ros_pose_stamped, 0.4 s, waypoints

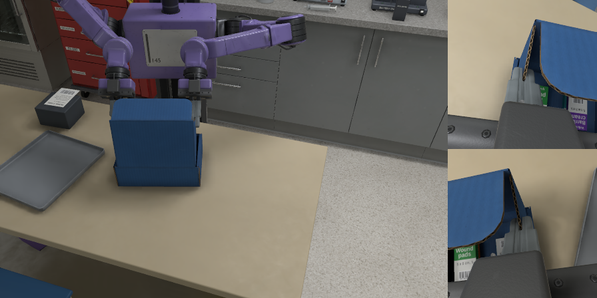R 586 -112 1037, 72 0 -70, -1 -100 -1, 2. L 587 112 1037, 71 0 -70, 0 -100 0, 2. Base. Camera 1507 190 1716, -76 0 -64, 0 100 0
right_pose: {position: {x: 0.5859, y: -0.1122, z: 1.0374}, orientation: {x: -0.921, y: 0.004, z: -0.389, w: 0.002}}
right_gripper: {position: 0.0022}
left_pose: {position: {x: 0.5868, y: 0.1124, z: 1.0372}, orientation: {x: 0.922, y: 0.001, z: 0.386, w: 0.001}}
left_gripper: {position: 0.0022}
base: {forward: 0.0000, left: 0.0000, turn_left: 0.000}

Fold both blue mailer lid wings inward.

right_pose: {position: {x: 0.5681, y: -0.1076, z: 0.9927}, orientation: {x: -0.808, y: 0.055, z: -0.586, w: -0.009}}
right_gripper: {position: 0.0000}
left_pose: {position: {x: 0.5690, y: 0.1075, z: 0.9930}, orientation: {x: 0.808, y: 0.051, z: 0.587, w: -0.002}}
left_gripper: {position: 0.0001}
